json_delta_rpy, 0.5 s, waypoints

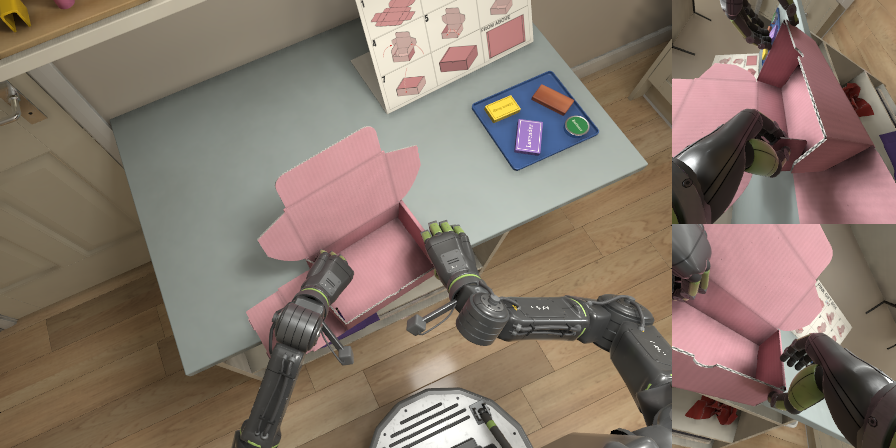R 455 -114 935, 33 -16 -93, 94 -7 34, 51, tips 15 14 124, 21 80 125, 4 80 126, -12 80 122, -28 82 109. L 514 97 896, 43 11 -90, -37 93 -7, 0, tips 15 -48 119, 20 -61 125, 4 -57 124, -12 -54 121, -28 -56 109. Base. Camera 215 116 1867, 38 -8 -92, -40 -91 -9

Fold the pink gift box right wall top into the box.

{"right": {"position": {"x": 0.5, "y": -1.1, "z": -18.5}, "rotation": {"roll": -0.6, "pitch": 3.6, "yaw": 0.1}, "grip": 0.38, "thumb": {"thumb_x": 0.7, "thumb_y": 3.3, "thumb_z": -0.3}, "index": {"index_x": 3.0, "index_y": -7.0, "index_z": 1.0}, "middle": {"middle_x": 0.0, "middle_y": 0.1, "middle_z": 0.0}, "ring": {"ring_x": 0.0, "ring_y": 0.2, "ring_z": 0.0}, "little": {"little_x": -0.3, "little_y": -0.5, "little_z": 0.0}}, "left": {"position": {"x": -4.0, "y": -0.4, "z": 12.6}, "rotation": {"roll": 0.5, "pitch": 1.1, "yaw": -0.1}, "grip": 0.18, "thumb": {"thumb_x": -0.3, "thumb_y": 15.6, "thumb_z": 2.1}, "index": {"index_x": -0.9, "index_y": -11.1, "index_z": 0.1}, "middle": {"middle_x": -0.1, "middle_y": -11.3, "middle_z": 0.2}, "ring": {"ring_x": -0.1, "ring_y": -15.2, "ring_z": 0.1}, "little": {"little_x": 0.1, "little_y": -14.5, "little_z": 0.0}}, "base": {"forward": 0.0, "left": 0.1, "turn_left": 0.0}}
